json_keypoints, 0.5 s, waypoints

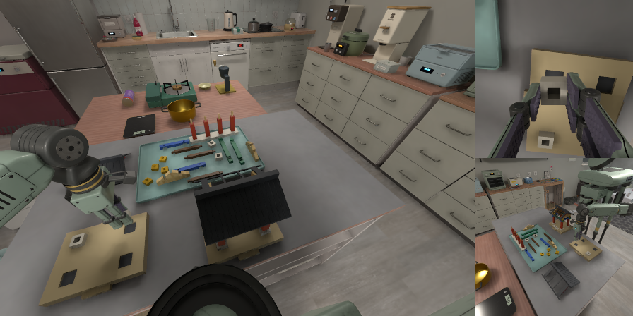R 538 210 898, 0 1 -100, -99 -12 0, 29. Base. Camera 234 -25 1330, 68 -21 -70, -30 -95 0
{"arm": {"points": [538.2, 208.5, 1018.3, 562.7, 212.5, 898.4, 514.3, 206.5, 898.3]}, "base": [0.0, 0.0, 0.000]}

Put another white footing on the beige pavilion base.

{"arm": {"points": [453.3, 216.1, 993.6, 472.6, 217.3, 873.6, 433.3, 216.7, 873.7]}}
